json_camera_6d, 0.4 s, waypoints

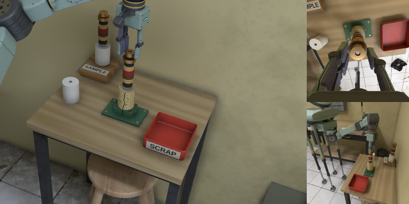R -71 -159 1214, -10 76 64, 85 40 -34, 38. Camera 920, 10 -76 -64
{"arm": {"position": [-0.071, -0.159, 1.214], "rotation": [0.513, -0.512, 0.689, 0.853, 0.398, -0.339], "gripper": 0.038}}

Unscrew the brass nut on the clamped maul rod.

{"arm": {"position": [-0.070, -0.159, 1.215], "rotation": [0.909, -0.190, 0.371, 0.405, 0.618, -0.674], "gripper": 0.025}}
